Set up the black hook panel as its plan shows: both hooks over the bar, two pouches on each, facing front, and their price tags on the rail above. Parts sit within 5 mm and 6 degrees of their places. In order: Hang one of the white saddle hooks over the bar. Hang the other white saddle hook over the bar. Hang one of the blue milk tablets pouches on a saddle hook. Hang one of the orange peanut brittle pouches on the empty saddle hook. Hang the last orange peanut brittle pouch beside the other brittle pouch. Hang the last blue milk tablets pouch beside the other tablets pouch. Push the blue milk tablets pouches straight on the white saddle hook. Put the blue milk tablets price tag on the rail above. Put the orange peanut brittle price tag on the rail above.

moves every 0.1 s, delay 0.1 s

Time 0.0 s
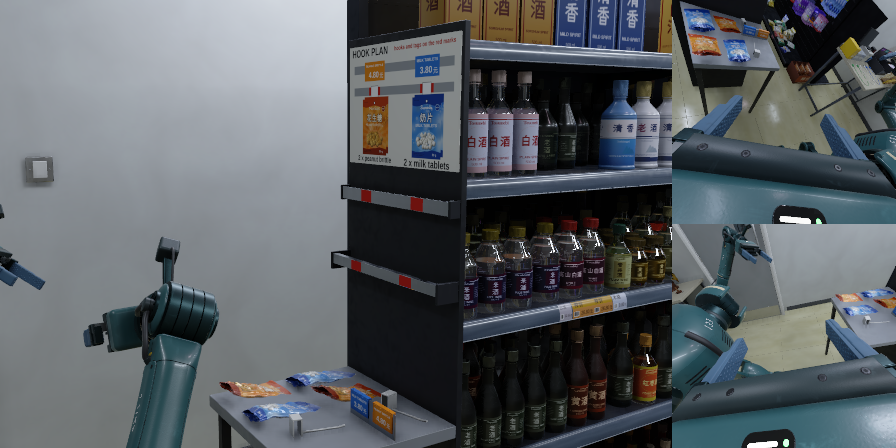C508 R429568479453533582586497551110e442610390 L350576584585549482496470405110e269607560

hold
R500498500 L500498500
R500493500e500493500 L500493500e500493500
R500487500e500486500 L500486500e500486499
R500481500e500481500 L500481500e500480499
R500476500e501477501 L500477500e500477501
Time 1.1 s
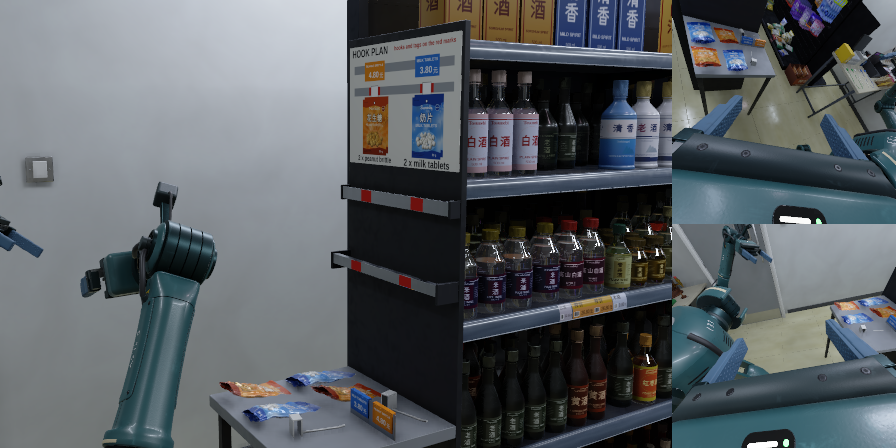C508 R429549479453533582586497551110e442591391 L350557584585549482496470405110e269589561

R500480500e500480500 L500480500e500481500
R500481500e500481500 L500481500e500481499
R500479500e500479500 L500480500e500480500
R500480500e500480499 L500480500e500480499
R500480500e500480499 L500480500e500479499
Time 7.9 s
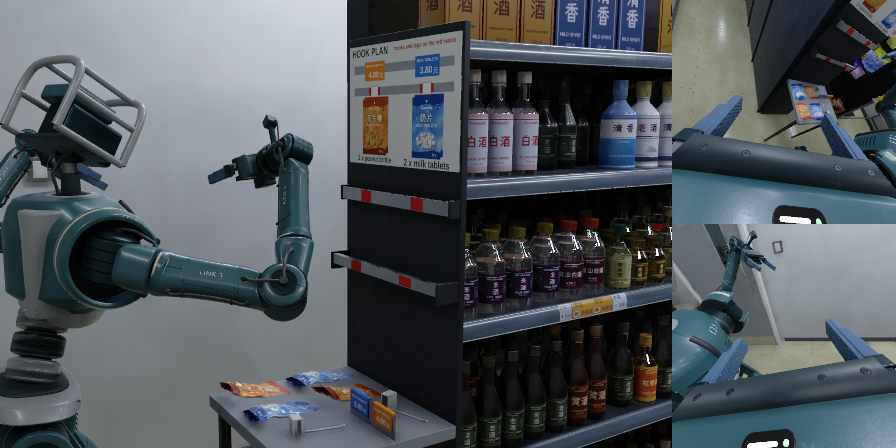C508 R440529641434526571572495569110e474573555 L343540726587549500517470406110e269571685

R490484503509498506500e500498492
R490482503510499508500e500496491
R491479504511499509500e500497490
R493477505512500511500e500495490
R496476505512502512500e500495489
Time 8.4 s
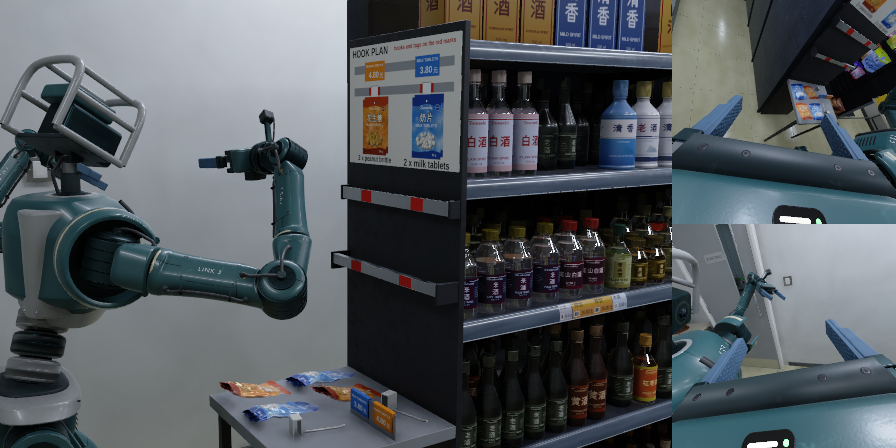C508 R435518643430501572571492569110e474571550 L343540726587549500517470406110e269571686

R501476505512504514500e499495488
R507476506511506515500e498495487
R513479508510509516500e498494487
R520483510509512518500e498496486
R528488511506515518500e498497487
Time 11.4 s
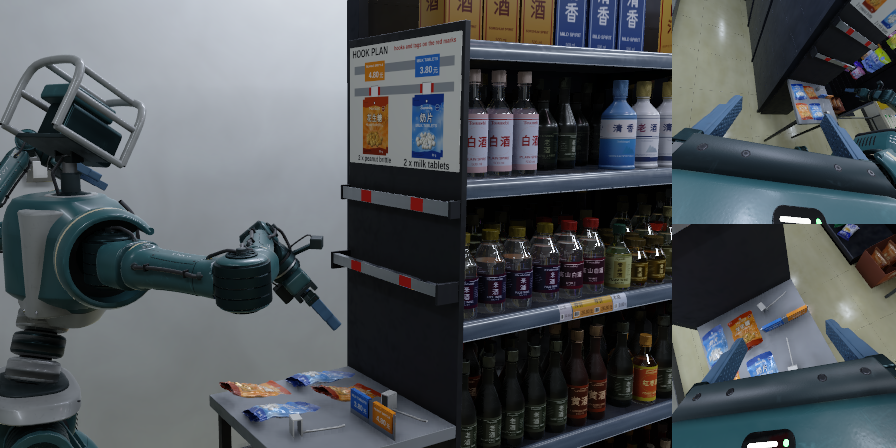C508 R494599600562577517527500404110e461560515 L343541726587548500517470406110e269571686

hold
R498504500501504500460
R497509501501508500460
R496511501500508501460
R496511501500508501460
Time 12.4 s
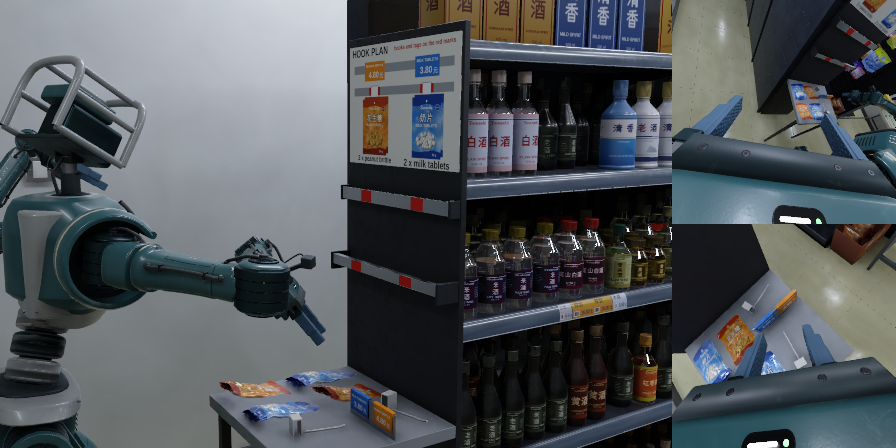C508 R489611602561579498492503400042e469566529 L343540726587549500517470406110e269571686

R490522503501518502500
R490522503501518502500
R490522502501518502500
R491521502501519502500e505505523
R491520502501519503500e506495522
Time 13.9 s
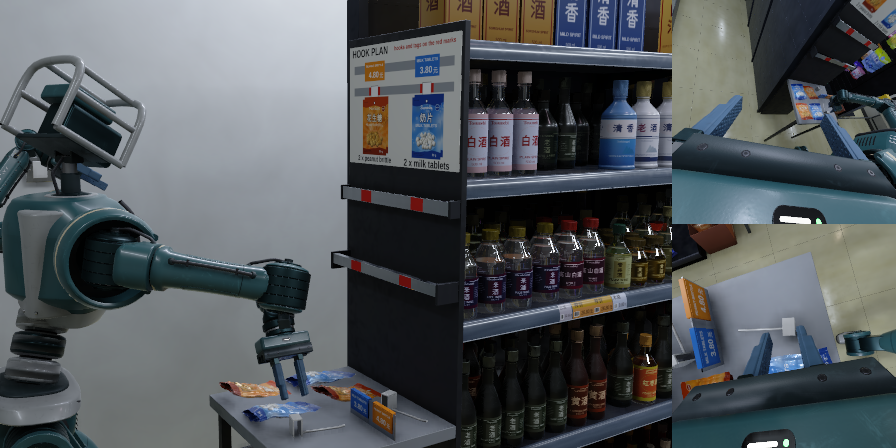C508 R475643603522586454409501459035e474573557 L343540726587549500517470406110e269571686

R500511495501510501500
R501511494500506501500
R501507496
R500503499
hold
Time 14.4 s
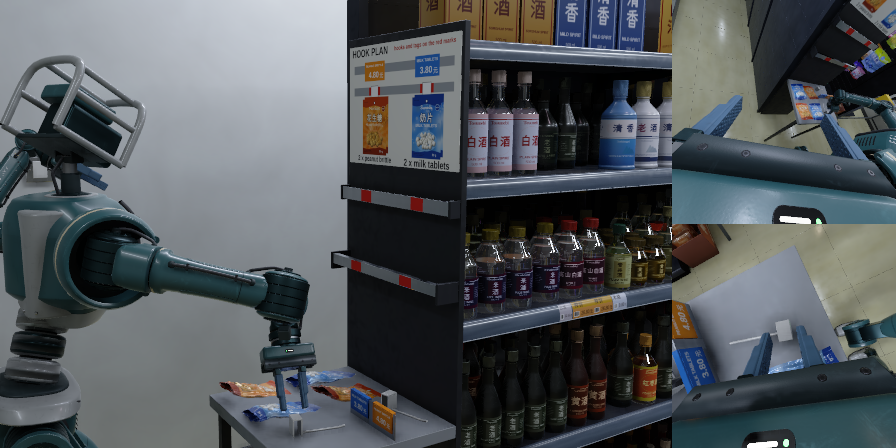C508 R476648601516587453405500469035e473576556 L343540726587549500517470406110e269571686

hold
hold
R501506496
R502512493
R503513492
R502511494
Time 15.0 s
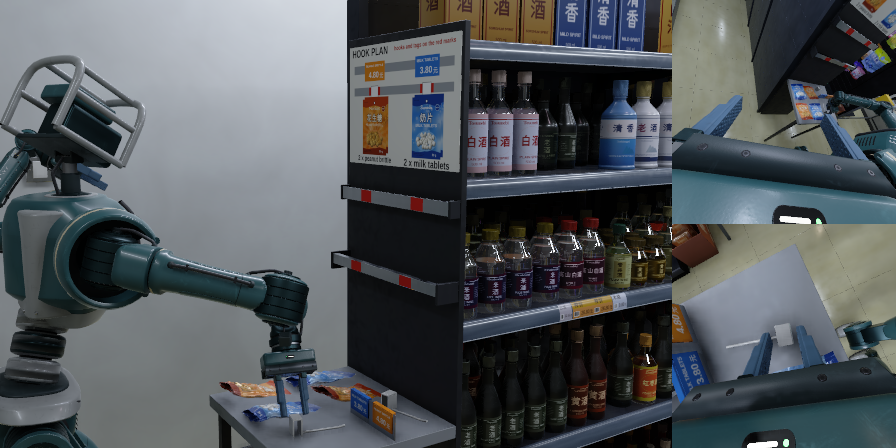C508 R476652599516587453405500468035e473578554 L343540726587549500517470406110e269571686

R501506497
hold
R500500500
R500500500501499500481
hold
R500500500500500500500
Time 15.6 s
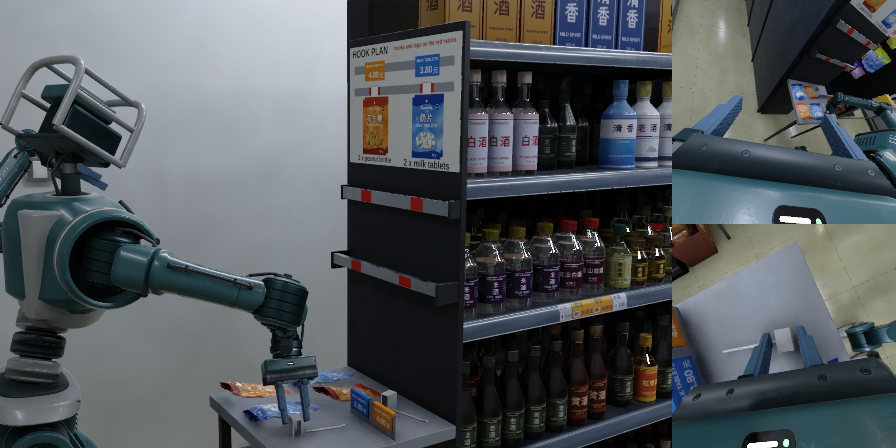C508 R477653598516587453405500468026e473578553 L343540726587549500517470406110e269571686

hold
hold
hold
R500494500500498500495
R501489500500495500500
R503489500500491500500
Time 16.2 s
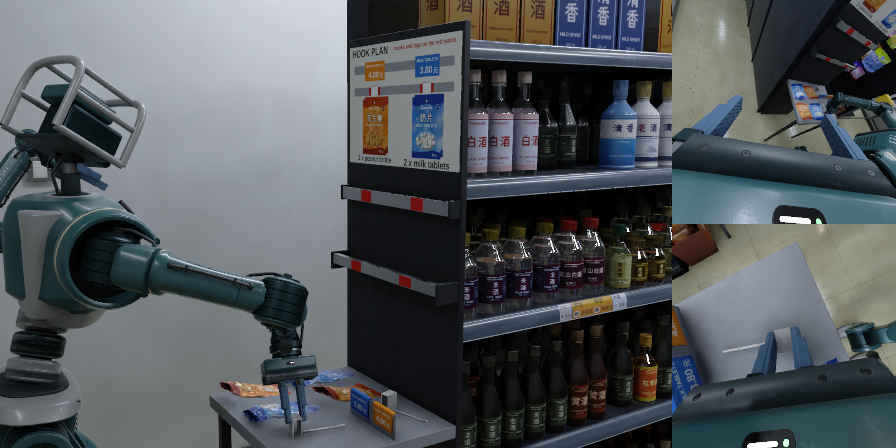C508 R477652598517587454406500466020e473577553 L343540726587549500517470406110e269571686

R503491499500487500500
R504492497500484500500
R506492496500482500500
R506493495500482500500
R507494494500482500500
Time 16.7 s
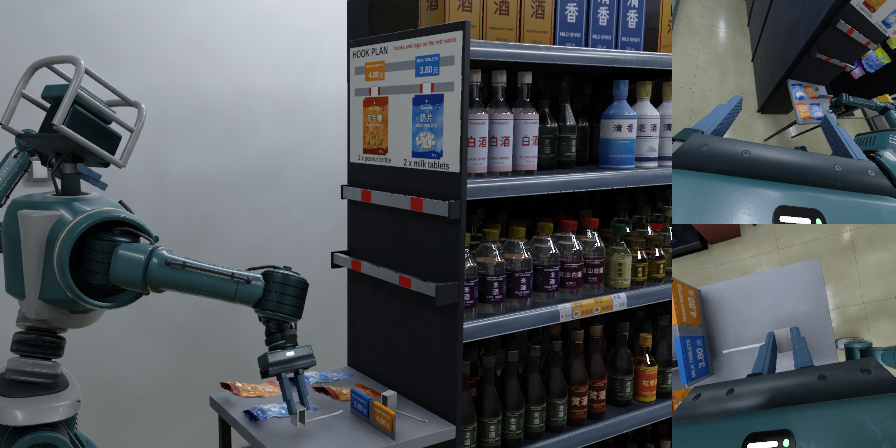C508 R479647597530587460420500440020e473573547 L343540726587549500517470406110e269571686

R508495492500482500500e499487485
R508495491500482500500e498487481
R509496491500482500500
R509497490500482500500
R509498489500482500500
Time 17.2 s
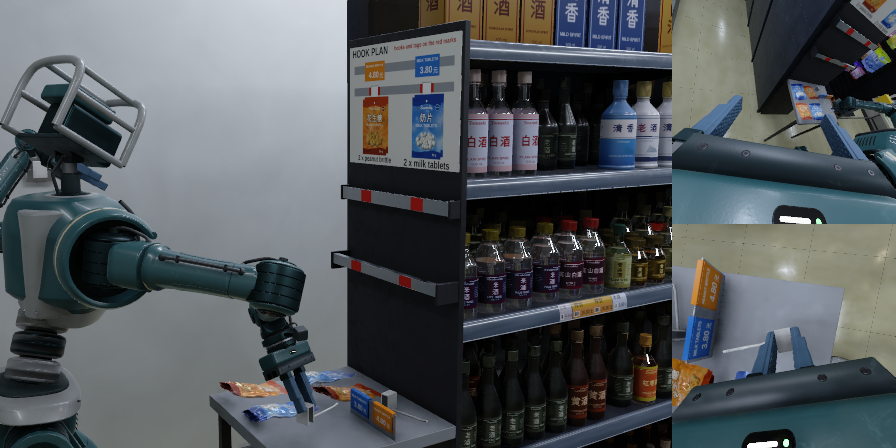C508 R484644592542587473445500416020e471567537 L343540726587549500517470406110e269571686

R510499489500482500500
R510499489500482500500
R509500489500482500500
R509500489500482499500
R508501489500482500500
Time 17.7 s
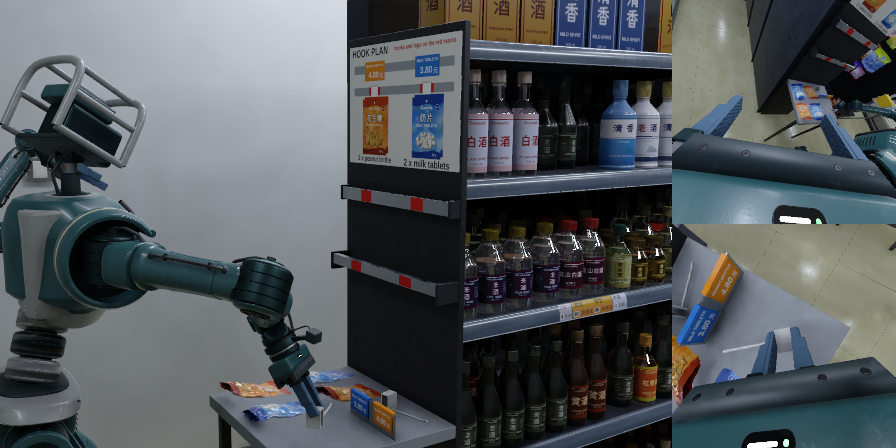C508 R489644586548587489477500403020e466564522 L343540726587549500517470406110e269571686

R508502490500481500500
R507503492501481500500
R506503493501482500500
R506503494500482500500
R505504496500482499500
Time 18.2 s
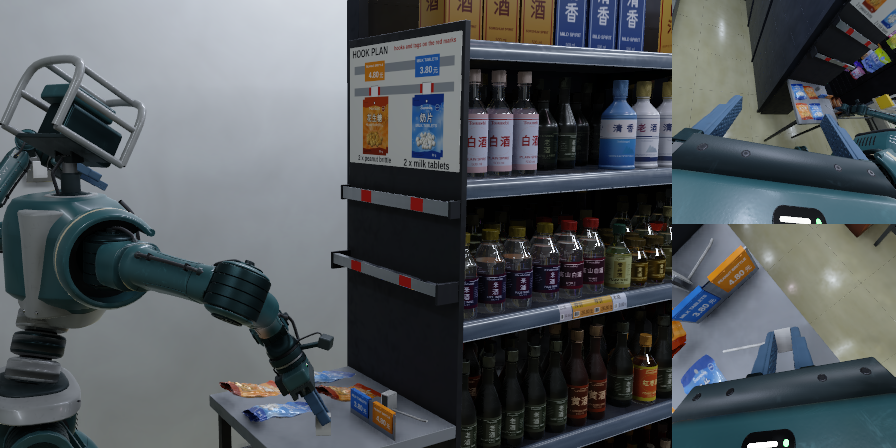C508 R493645581549587507513500401020e457563510 L343540726587549500517470406110e269571686

R503504498500482500500
R501505501500482500500
R501505503500482500500
R499506505500482500500
R497505508500483500500
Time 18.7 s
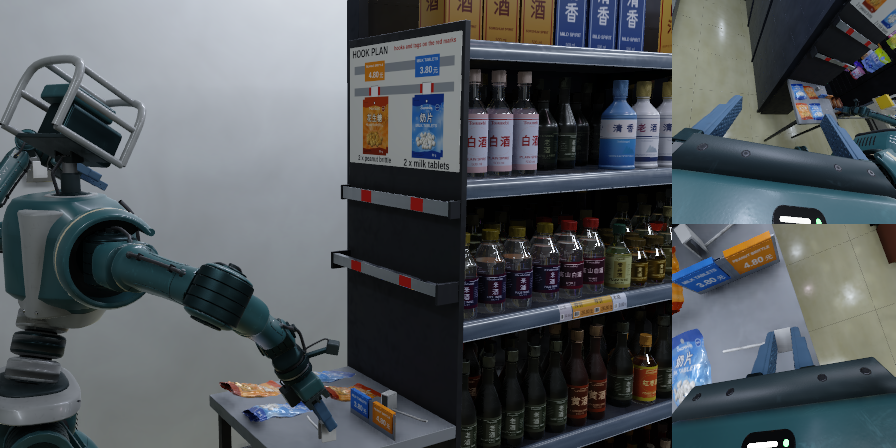C508 R494648582544587523547500412020e453563505 L343540726587549500517470406110e269571686

R496505507500485500500
R497505506500488500500
R499509503500493500500
R499512502500497500500
hold
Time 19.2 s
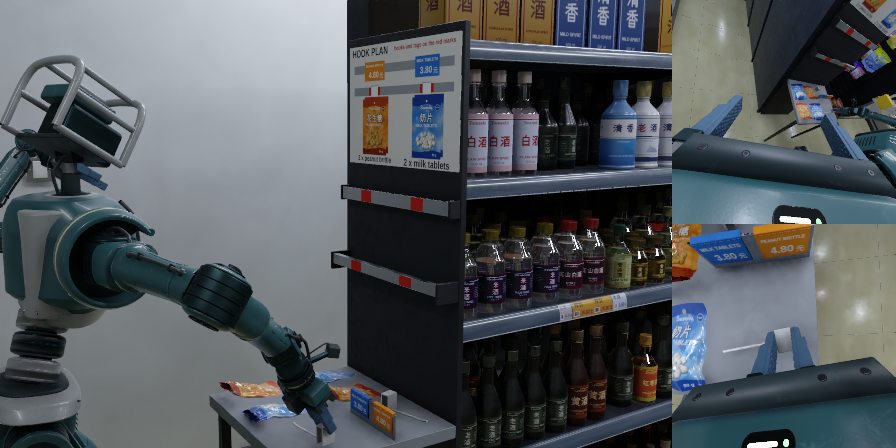C508 R493652585538587532565500424020e454564506 L343540726587549500517470406110e269571686

R500502500
hold
hold
R500500500500499500515
hold
hold
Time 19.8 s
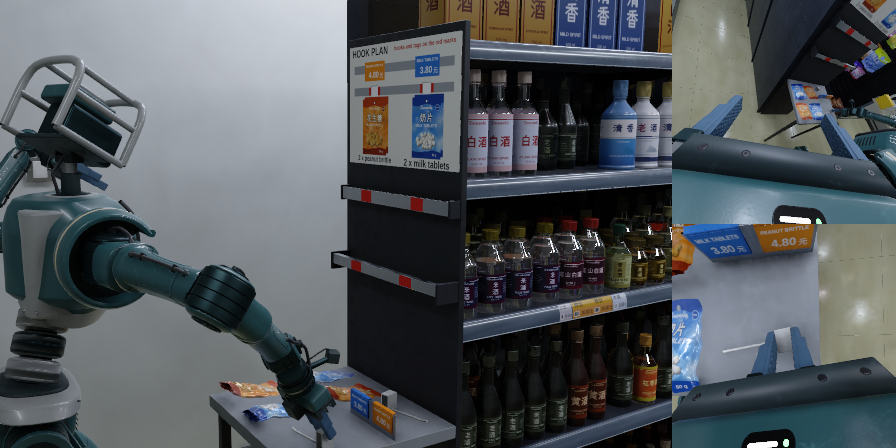C508 R492653585538587533566500425025e454564506 L343540726587549500517470406110e269571686

hold
hold
hold
R497492497
R493485494500502500507
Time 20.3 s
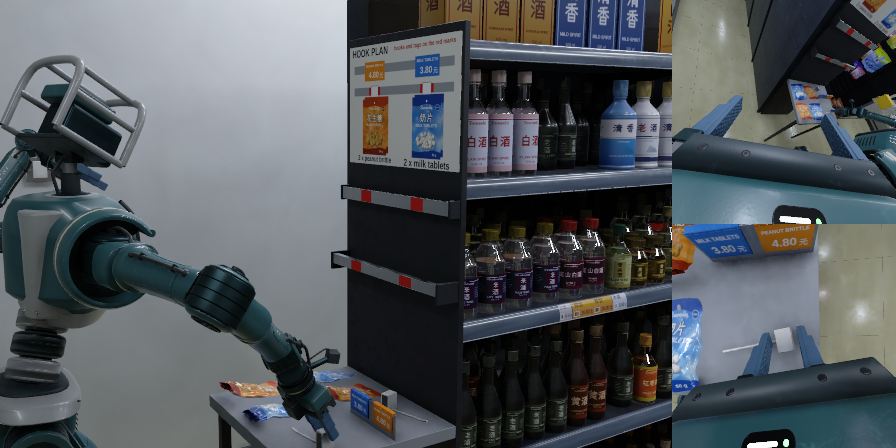C508 R492652584538587533566500425035e453563505 L343540726587549500517470406110e269571686

R495487495500505500500
R498493497500508500507
R500496499500513500500
R499496500500517500500
R499496501500518500500
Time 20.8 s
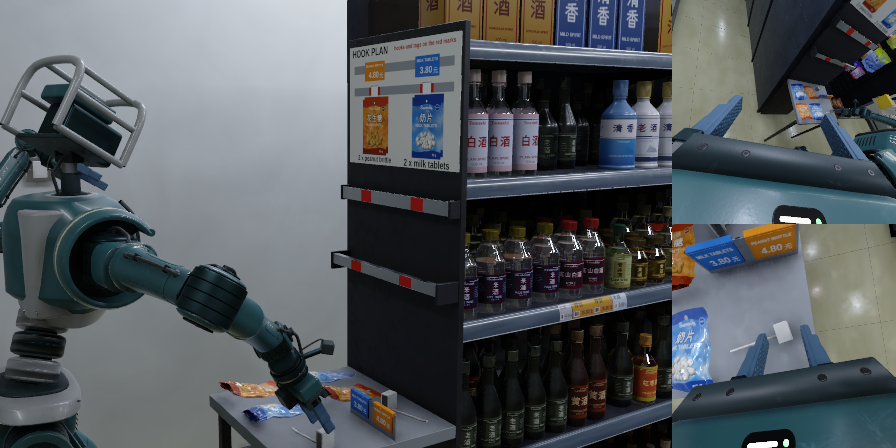C508 R490647583544587525549500413046e452563504 L343540726587549500517470406110e269571686

R500496502500518500500
R499496503500518500500
R499496503500519500500
R498497504500519500500
R498497505500518500500
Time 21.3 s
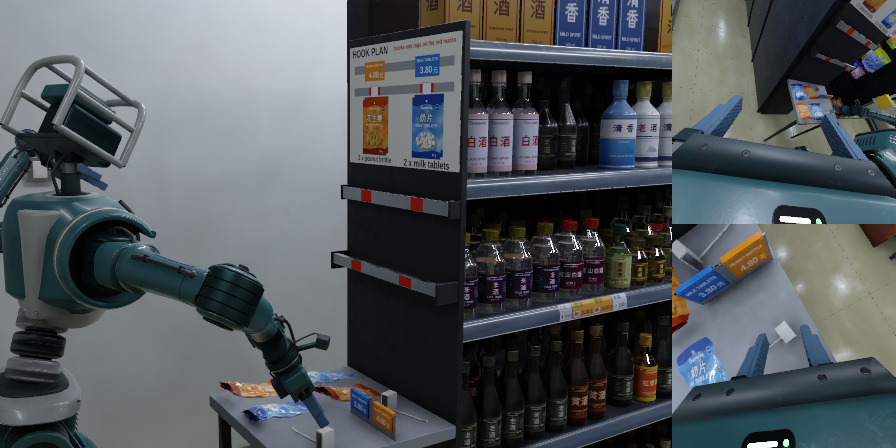C508 R490645584549587508515500401046e459565512 L343540726587549500517470406110e269571686

R498497504500518499500
R499497504500517499500
R499498504500515500500
R499499504499513501500
R498499503499514500500e510500517
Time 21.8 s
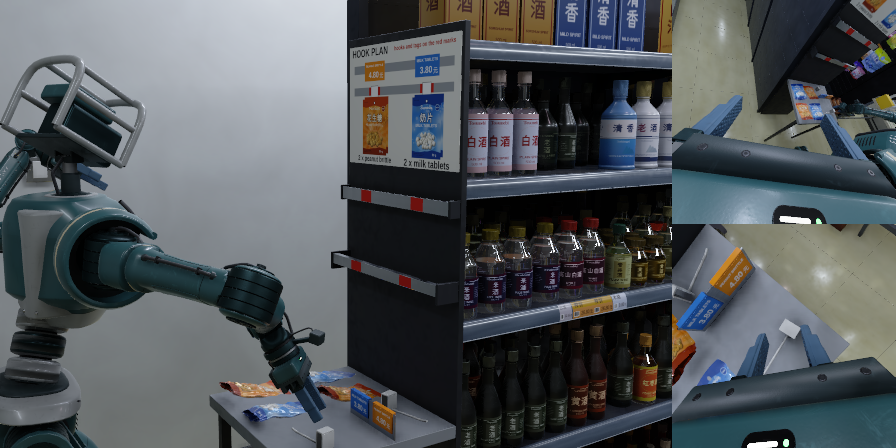C508 R489644586550586492485500401046e465567521 L343540726587549500517470406110e269571686

R498499504500516500500
R498499504500518500500
R498499504500518500500
R498500504500518500500
R498500503500518500500
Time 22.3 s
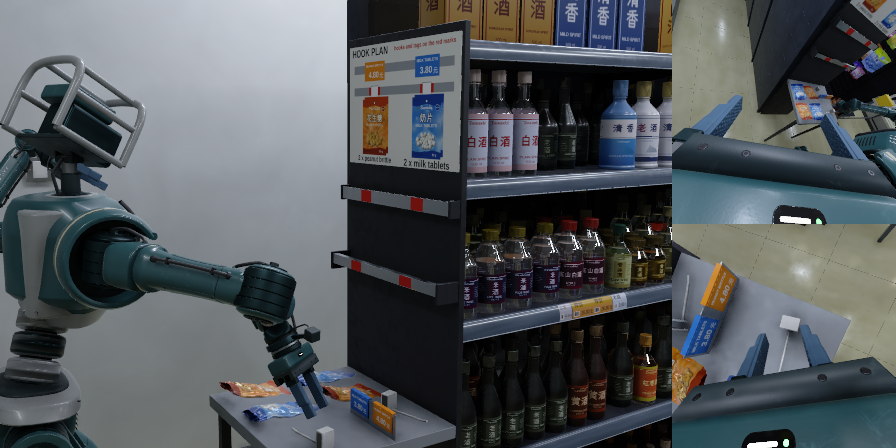C508 R488643589545586476453500412046e469568531 L343540726587549500517470406110e269571686

R498501502500518500500
R498501501500518500500
R499501501500517500500
R500502499500514500500
R501506498500510500500
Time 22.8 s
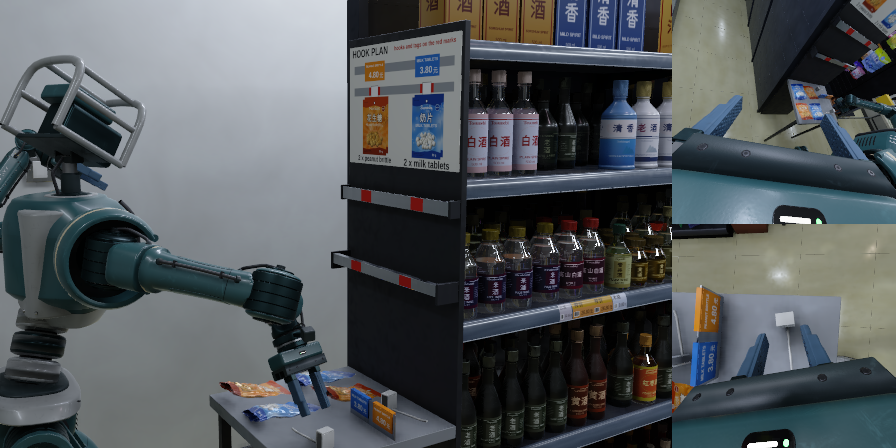C508 R487644589535586464427500431046e471571538 L343540726587549500517470406110e269571686

R502508496499506500500
R502505497
R501502499
hold
hold
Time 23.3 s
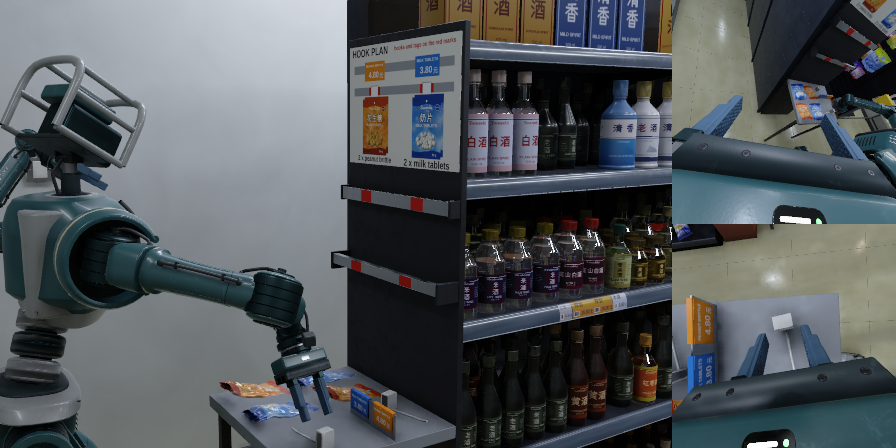C508 R488646588533586461424500435046e471572539 L343540726587549500517470406110e269571686

hold
R503506497
R506513494500499500500
R506514493
R504511494e499501497
R503506497e500499499
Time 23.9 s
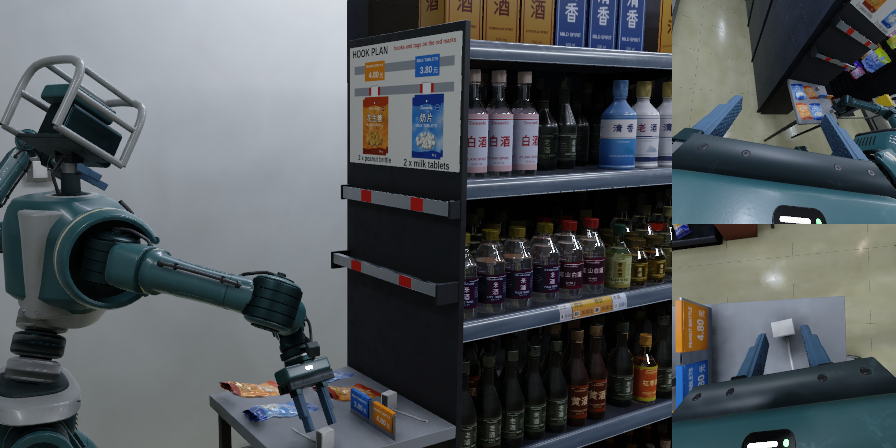C508 R490652585533586461424500435046e471574537 L343540726587549500517470406110e269571686

Re500500500
hold
R499500500500500500479
hold
R500500500
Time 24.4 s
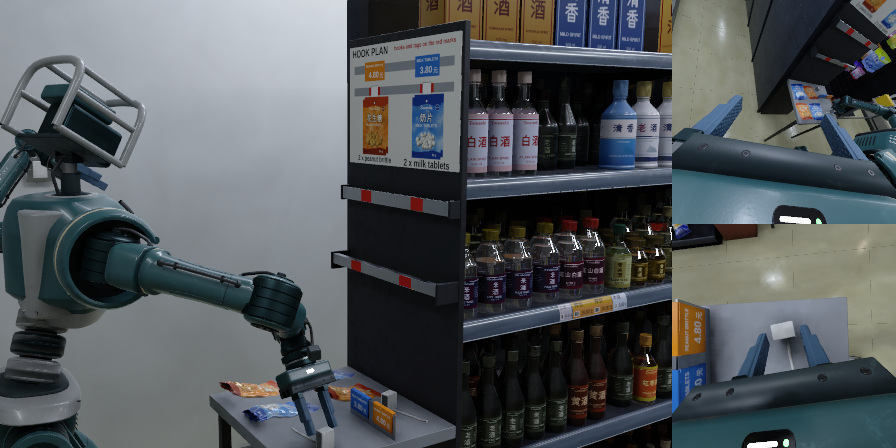C508 R490652585533586461424500435035e471574537 L343540726587549500517470406110e269571686

hold
hold
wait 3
R501488501500498499500
R502475503500495499500
R505463507500490498500
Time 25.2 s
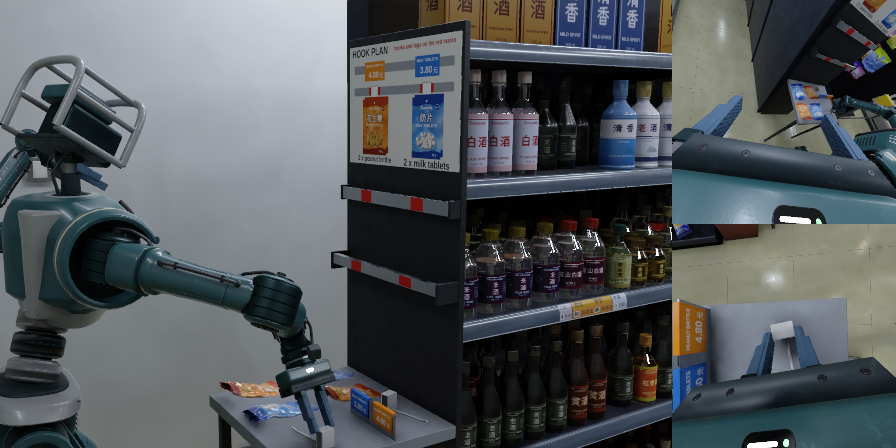C508 R491648586535586462426501433029e471572536 L343540726587549500517470406110e269571686

R509455513500486497500
R512451519499484497500e503475501
R513452525499483497500
R514455530499482496500
R514457534500482496500
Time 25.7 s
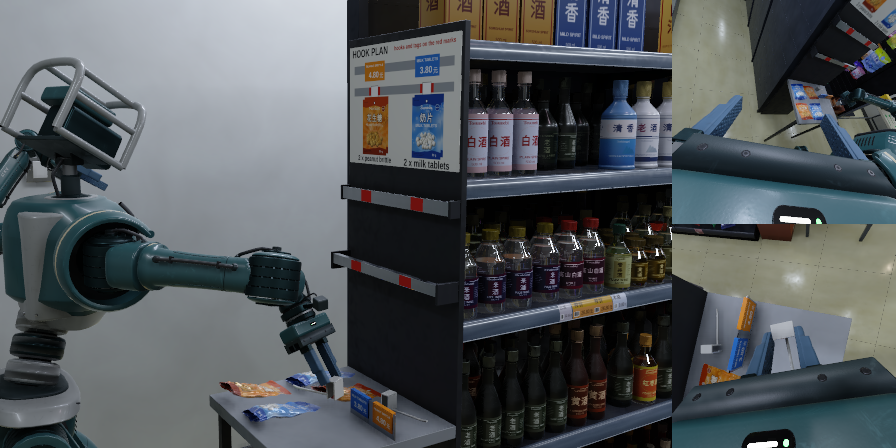C508 R497623596549583474448503415029e472560537 L343540726587549500517470406110e269572686

R512459537500482496500
R509459539499482496500
R507460541499482496500
R504461542500481496500
R502462542500481496500e501481518
